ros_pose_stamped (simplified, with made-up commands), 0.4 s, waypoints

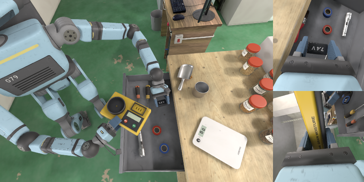R 581 265 1017, -22 98 -3, 1 -2 -100, 42. L 594 533 910, 70 -26 -67, -34 -94 0, 59. Camera 812 293 1650, -44 19 -88, 54 83 -10
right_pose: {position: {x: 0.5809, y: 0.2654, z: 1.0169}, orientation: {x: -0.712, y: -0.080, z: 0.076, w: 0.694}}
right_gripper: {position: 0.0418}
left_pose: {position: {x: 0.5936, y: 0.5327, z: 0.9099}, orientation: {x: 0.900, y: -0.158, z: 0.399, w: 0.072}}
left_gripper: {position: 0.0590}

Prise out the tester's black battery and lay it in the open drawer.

right_pose: {position: {x: 0.5800, y: 0.2651, z: 1.0198}, orientation: {x: -0.704, y: -0.078, z: 0.077, w: 0.701}}
right_gripper: {position: 0.0317}
left_pose: {position: {x: 0.5759, y: 0.5435, z: 0.8233}, orientation: {x: 0.912, y: -0.068, z: 0.402, w: 0.030}}
left_gripper: {position: 0.0492}
